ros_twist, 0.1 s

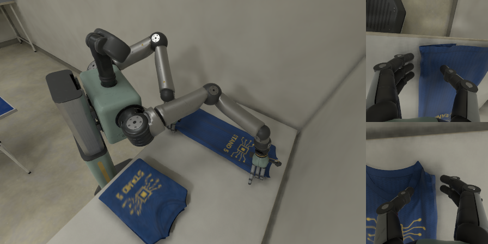R 596 -588 43, 15 -27 -95, -92 -40 -4, 55, tips 0 -37 145, 23 36 147, 0 36 147, -23 101 131. L 382 -60 41, 25 9 -96, 90 35 26, 55, tips 0 37 145, 23 -35 147, 0 -36 146, -23 -35 147. Base. Camera -84 -709 942, 43 53 -74, 82 -56 7

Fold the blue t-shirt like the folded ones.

right_twist: {linear: {x: -0.018, y: -0.007, z: 0.006}, angular: {x: 0.00, y: 0.00, z: 0.00}}
right_gripper: {position: 0.056}
right_thumb: {thumb_x: 0.000, thumb_y: 0.000, thumb_z: 0.000}
right_index: {index_x: 0.000, index_y: 0.000, index_z: 0.000}
right_middle: {middle_x: 0.000, middle_y: 0.000, middle_z: 0.000}
right_ring: {ring_x: 0.000, ring_y: 0.000, ring_z: 0.000}
left_twist: {linear: {x: -0.016, y: -0.001, z: 0.007}, angular: {x: 0.00, y: 0.00, z: 0.00}}
left_gripper: {position: 0.056}
left_thumb: {thumb_x: 0.000, thumb_y: 0.000, thumb_z: 0.000}
left_index: {index_x: 0.000, index_y: 0.000, index_z: 0.000}
left_middle: {middle_x: 0.000, middle_y: 0.000, middle_z: 0.000}
left_ring: {ring_x: 0.000, ring_y: 0.000, ring_z: 0.000}
cmd_vel: {linear: {x: 0.000, y: 0.000}, angular: {z: 0.00}}
